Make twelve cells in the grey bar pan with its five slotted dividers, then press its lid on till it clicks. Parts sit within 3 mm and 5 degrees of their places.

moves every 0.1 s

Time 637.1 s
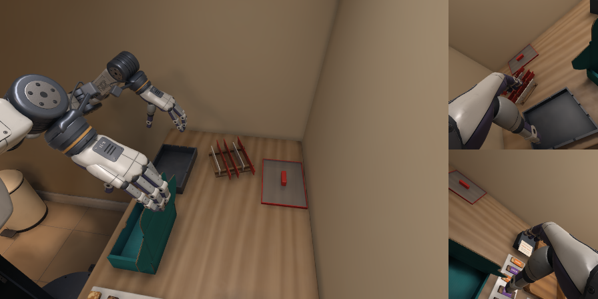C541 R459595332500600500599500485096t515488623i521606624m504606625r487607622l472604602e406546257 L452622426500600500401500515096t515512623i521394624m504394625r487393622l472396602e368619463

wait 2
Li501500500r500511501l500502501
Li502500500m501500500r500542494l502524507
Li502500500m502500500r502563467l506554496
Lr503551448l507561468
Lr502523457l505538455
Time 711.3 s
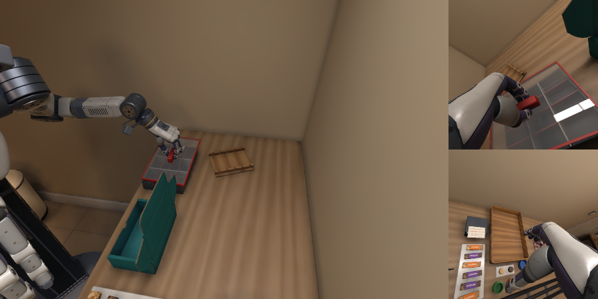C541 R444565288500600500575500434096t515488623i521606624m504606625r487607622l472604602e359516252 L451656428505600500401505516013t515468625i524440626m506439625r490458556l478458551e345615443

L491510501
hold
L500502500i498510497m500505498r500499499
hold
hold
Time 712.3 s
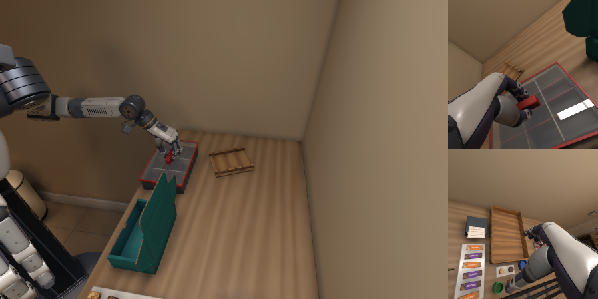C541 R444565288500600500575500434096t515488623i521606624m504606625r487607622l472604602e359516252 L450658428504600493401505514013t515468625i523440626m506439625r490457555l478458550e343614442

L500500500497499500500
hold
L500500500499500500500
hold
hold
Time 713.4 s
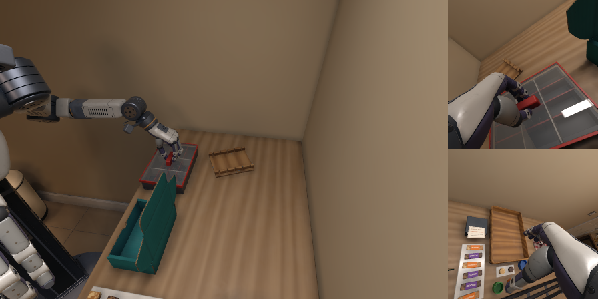C541 R444565288500600500575500434096t515488623i521606624m504606625r487607622l472604602e359516252 L450660428504599488401506513013t515468625i524441626m506439625r490457555l478458550e342615442

L500506500
L500506500
L500508500
L500511500
L499514500
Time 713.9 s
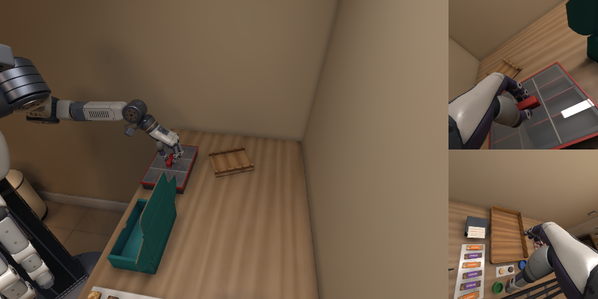C541 R444565288500600500575500434096t515488623i521606624m504606625r487607622l472604602e359516252 L450663428505599488401506512013t515469625i525441626m506440625r490457555l478458550e343616441

L499518500
L499521500t502484495i498507497
L499522500
hold
L500522500
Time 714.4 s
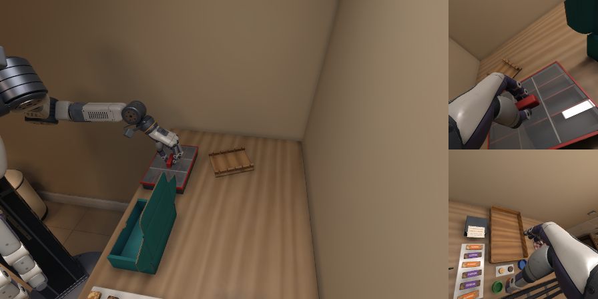C541 R443564287500600500575500434096t515488623i521606624m504606625r487607622l472604602e359516252 L450664428505599488401507512013t515467624i524440625m506439625r490457555l478458550e343616440

L500521500
L500514500
L500507500
L501500500
L500495500
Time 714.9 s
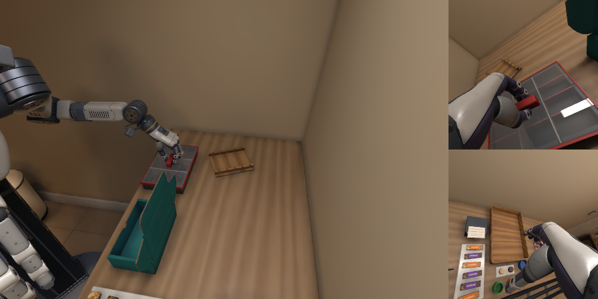C541 R444565288500600500575500434096t515488623i521606624m504606625r487607622l472604602e359516252 L450663428504599488401505513013t514468624i524440625m506439625r490457555l478458550e343616441

L500494500
hold
L500496499
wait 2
L500498500t501492498i499505499m500503499
L500500500t500499500i500499500m500499500
Lt500502500i500498500m500498500
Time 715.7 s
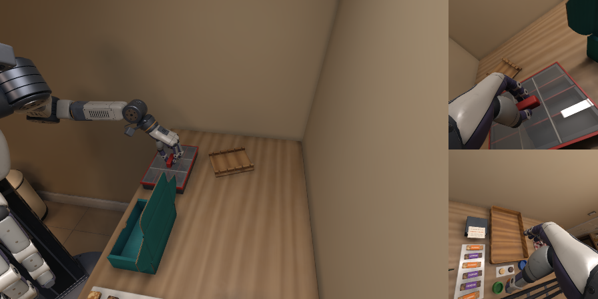C541 R444565288500600500575500434096t515488623i521606624m504606625r487607622l472604602e359516252 L450663428504599488401506512015t514469625i524439626m507438626r490457555l478458550e342615441

L499499500t500504500i500496500m500496500
L499495500500499501500t500510500i500489500m500490500r500501502l500501501
L499490500t501514500i500485500m500486500r500502506l501502505
L500482500t501510500r500501504l500501504
L501474500i500494500r500503504l501502504
